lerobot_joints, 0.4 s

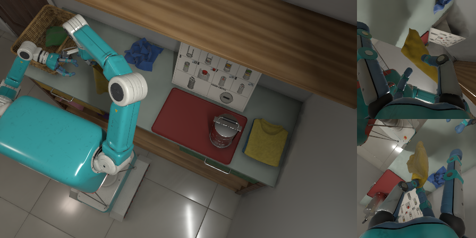R joints 145 39 -100 86 144 -87 67, 365 -25 378, 1 0 -100, 100 -1 1, 0, tips 0 -2 123, 82 0 119, 0 4 127, -76 0 122. L joints 22 41 2 131 -87 80 67, 370 166 183, 18 -86 -47, 98 21 -1, 30, tips 0 22 123, 96 0 108, 0 -22 123, -90 0 114. Torso joints 379. Base. Camera -44 -583 1330, 31 14 -94, 40 -92 0
{"right_j1.pos": 145.0, "right_j2.pos": 38.7, "right_j3.pos": -100.3, "right_j4.pos": 85.6, "right_j5.pos": 144.1, "right_j6.pos": -87.4, "right_j7.pos": 67.4, "right_grip.pos": 0, "right_thumb_x.pos": 0.0, "right_thumb_y.pos": -2.4, "right_thumb_z.pos": 123.3, "right_index_x.pos": 82.3, "right_index_y.pos": 0.0, "right_index_z.pos": 119.3, "right_middle_x.pos": 0.0, "right_middle_y.pos": 4.5, "right_middle_z.pos": 127.2, "right_ring_x.pos": -75.6, "right_ring_y.pos": 0.0, "right_ring_z.pos": 121.8, "left_j1.pos": 22.0, "left_j2.pos": 40.7, "left_j3.pos": 2.1, "left_j4.pos": 131.5, "left_j5.pos": -86.6, "left_j6.pos": 80.2, "left_j7.pos": 67.2, "left_grip.pos": 24, "left_thumb_x.pos": 0.0, "left_thumb_y.pos": 22.0, "left_thumb_z.pos": 122.9, "left_index_x.pos": 96.0, "left_index_y.pos": 0.0, "left_index_z.pos": 108.3, "left_middle_x.pos": 0.0, "left_middle_y.pos": -21.7, "left_middle_z.pos": 122.9, "left_ring_x.pos": -89.7, "left_ring_y.pos": 0.0, "left_ring_z.pos": 114.0, "t1.pos": 379.1, "forward.pos": 0.0, "left.pos": 0.0, "turn_left.pos": 0.0}

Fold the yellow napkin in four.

{"right_j1.pos": 143.8, "right_j2.pos": 39.0, "right_j3.pos": -98.8, "right_j4.pos": 85.6, "right_j5.pos": 142.5, "right_j6.pos": -88.5, "right_j7.pos": 73.3, "right_grip.pos": 0, "right_thumb_x.pos": 0.0, "right_thumb_y.pos": 25.1, "right_thumb_z.pos": 100.2, "right_index_x.pos": 84.9, "right_index_y.pos": 0.0, "right_index_z.pos": 117.2, "right_middle_x.pos": 0.0, "right_middle_y.pos": -41.4, "right_middle_z.pos": 86.1, "right_ring_x.pos": -75.7, "right_ring_y.pos": 0.0, "right_ring_z.pos": 121.8, "left_j1.pos": 21.9, "left_j2.pos": 39.7, "left_j3.pos": 1.7, "left_j4.pos": 132.5, "left_j5.pos": -88.2, "left_j6.pos": 80.5, "left_j7.pos": 68.5, "left_grip.pos": 24, "left_thumb_x.pos": 0.0, "left_thumb_y.pos": 21.8, "left_thumb_z.pos": 122.8, "left_index_x.pos": 95.9, "left_index_y.pos": 0.0, "left_index_z.pos": 108.8, "left_middle_x.pos": 0.0, "left_middle_y.pos": -22.3, "left_middle_z.pos": 123.1, "left_ring_x.pos": -93.1, "left_ring_y.pos": 0.0, "left_ring_z.pos": 110.8, "t1.pos": 380.3, "forward.pos": 0.0, "left.pos": 0.0, "turn_left.pos": 0.0}
